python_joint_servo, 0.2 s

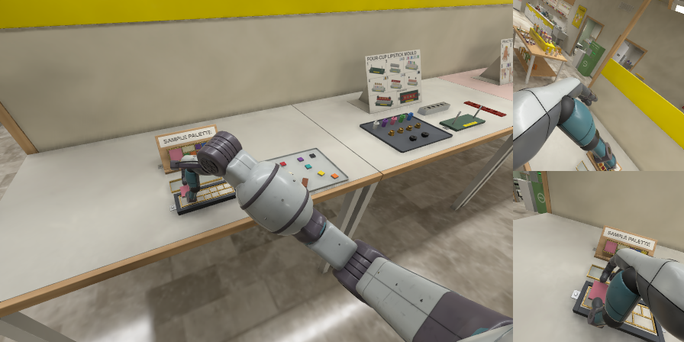R joints 59 21 -31 109 27 -82 46, 759 -24 58, 2 34 -94, 100 1 3, 23, tips 25 28 133, 25 88 135, 9 55 79. L joints 125 42 -56 135 48 -115 149, 621 101 580, 76 -48 -44, -53 -85 0, 119, tips 21 14 152, 30 -130 154, 6 -130 154. Torso joints 449. Head -23 40. Camera 210 -32 564, 70 -30 -64, -39 -92 0
right.servo_j([1.036, 0.371, -0.548, 1.903, 0.472, -1.436, 0.809])
right.gripper.move(0.023)
right.move_thumb(0.025, 0.028, 0.133)
right.move_index(0.025, 0.088, 0.135)
right.move_middle(0.009, 0.055, 0.079)
left.servo_j([2.182, 0.741, -0.979, 2.362, 0.841, -2.005, 2.597])
left.gripper.move(0.119)
left.move_thumb(0.021, 0.014, 0.152)
left.move_index(0.030, -0.130, 0.154)
left.move_middle(0.006, -0.130, 0.154)
torso.move(0.449)
head.move(-0.397, 0.701)

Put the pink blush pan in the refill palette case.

right.servo_j([1.031, 0.356, -0.562, 1.873, 0.465, -1.436, 0.809])
right.gripper.move(0.008)
right.move_thumb(0.024, 0.033, 0.131)
right.move_index(0.026, 0.081, 0.133)
right.move_middle(0.009, 0.056, 0.079)
left.servo_j([2.182, 0.740, -0.978, 2.362, 0.841, -2.006, 2.598])
left.move_thumb(0.021, 0.013, 0.152)
